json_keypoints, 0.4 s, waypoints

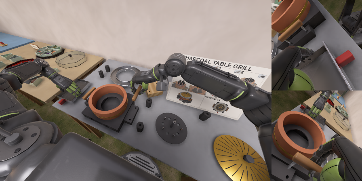R 384 146 165, -2 14 -99, 0 99 14, 13, tips 16 32 124, 24 60 125, 6 60 125, -10 43 56, -22 42 51. L 295 617 28, 2 0 -100, -4 100 -1, 96, tips 16 19 120, 21 -115 120, 4 -112 124, -12 -112 119, -28 -100 104. Base. Head 23 48. Camera 96 36 519, 61 26 -75, 39 -92 0
{"right": {"points": [385.8, 129.3, 284.0, 383.7, 129.2, 162.9, 383.6, 162.0, 167.4], "thumb": [15.6, 31.8, 124.1], "index": [23.8, 59.8, 125.4], "middle": [6.4, 60.0, 124.7], "ring": [-10.4, 42.6, 55.9], "little": [-22.0, 41.7, 50.6]}, "left": {"points": [293.4, 617.8, 147.8, 292.9, 675.2, 27.5, 297.8, 559.3, 28.1], "thumb": [16.5, 18.9, 120.3], "index": [21.4, -115.2, 120.1], "middle": [4.3, -111.6, 123.9], "ring": [-12.4, -111.8, 118.8], "little": [-27.6, -100.4, 104.4]}, "base": [0.0, 0.0, 0.000], "head": [0.397, 0.839]}

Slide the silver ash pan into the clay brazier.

{"right": {"points": [384.7, 126.7, 286.0, 382.5, 133.1, 165.8, 382.6, 152.9, 168.5], "thumb": [17.2, 50.7, 117.9], "index": [21.8, 50.5, 122.2], "middle": [5.4, 54.0, 122.7], "ring": [-10.6, 42.8, 55.8], "little": [-21.5, 41.7, 50.5]}, "left": {"points": [288.8, 615.0, 195.7, 288.2, 671.1, 74.8, 293.0, 555.2, 76.7], "thumb": [10.9, -25.0, 124.3], "index": [20.5, -77.8, 128.7], "middle": [4.3, -92.1, 126.4], "ring": [-12.3, -104.4, 121.0], "little": [-27.4, -100.6, 104.7]}, "base": [0.2, 0.0, 0.000], "head": [0.395, 0.839]}
